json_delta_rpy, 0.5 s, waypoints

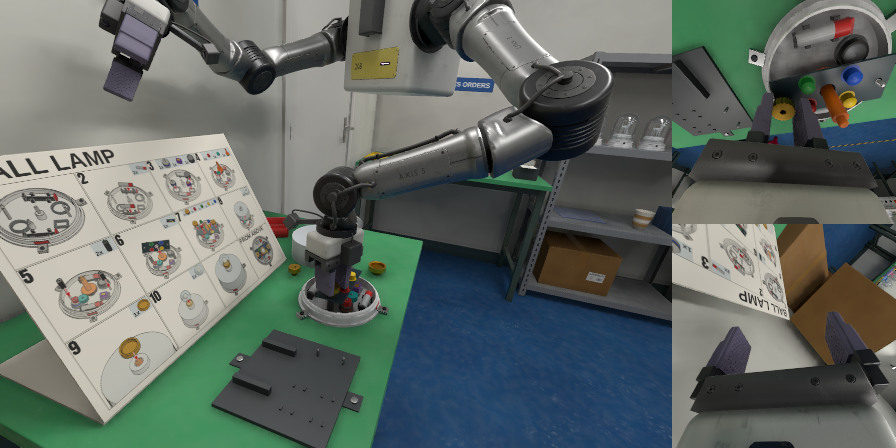R 661 185 402, 35 55 -76, -24 83 50, 94. L 388 354 72, 0 0 -100, -97 -26 0, 28. Base. Camera 655 778 380, -50 -79 -36, -86 51 7

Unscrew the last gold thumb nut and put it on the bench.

{"right": {"position": {"x": 0.0, "y": 0.0, "z": 0.2}}, "left": {"position": {"x": -6.2, "y": -9.5, "z": -1.3}}}
